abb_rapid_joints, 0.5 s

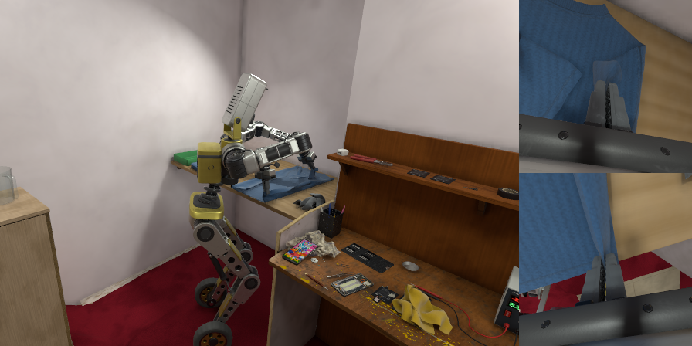R joints 110 -3 -105 123 -82 79 -94, 236 14 879, 13 -17 -98, 57 -79 21, 4. L joints 103 52 -112 90 62 -59 90, 606 337 911, 58 19 -79, 57 -79 23, 3. Torso joints 344. Base. Camera -106 -1462 1492, 19 93 -32, 98 -18 6
T_ROB_R: MoveAbsJ [110.1,-3.1,-104.6,122.6,-81.5,78.8,-94.3], vmax, fine, tool0;
T_ROB_R: g_MoveTo 4.1;
T_ROB_L: MoveAbsJ [102.6,52.2,-112.1,90.3,62.3,-58.7,89.8], vmax, fine, tool0;
T_ROB_L: g_MoveTo 3.0;
Set_torso [344.0];
Set_base [0.0,0.0,0.0];

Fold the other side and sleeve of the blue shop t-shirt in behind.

T_ROB_R: MoveAbsJ [110.2,-10.9,-103.6,118.6,-80.1,80.7,-90.8], vmax, fine, tool0;
T_ROB_R: g_MoveTo 5.7;
T_ROB_L: MoveAbsJ [103.2,63.5,-114.0,97.3,59.2,-57.5,96.2], vmax, fine, tool0;
T_ROB_L: g_MoveTo 2.7;
Set_torso [342.6];
